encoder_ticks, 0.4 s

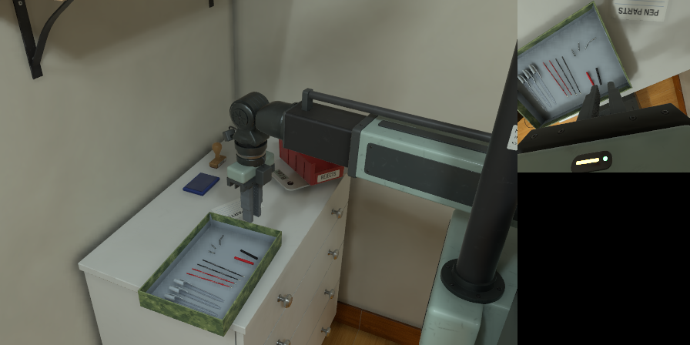R joints -82 122 0 -90 4, 143 637 919, 0 0 -100, 98 -21 0, 17. Torso joints 676. Camera -672 214 1587, 77 38 -52, 44 -90 -1
1119,122,2046,1026,2092,17,676

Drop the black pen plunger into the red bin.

1108,122,2051,1023,2095,17,676
